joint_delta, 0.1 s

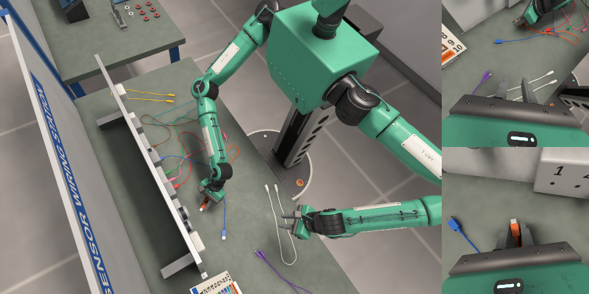R joints 54 -2 -92 69 24 -59 67, 612 173 16, 53 21 -82, 36 -93 0, 23. L joints 91 102 -119 125 96 -36 -39, 396 417 183, 36 -45 -81, -78 -63 0, 28. Torso joints 715. Base. Camera 754 497 1216, -26 -40 -88, -87 49 3

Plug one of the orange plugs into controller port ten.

R500506495514498495508500 B500500500
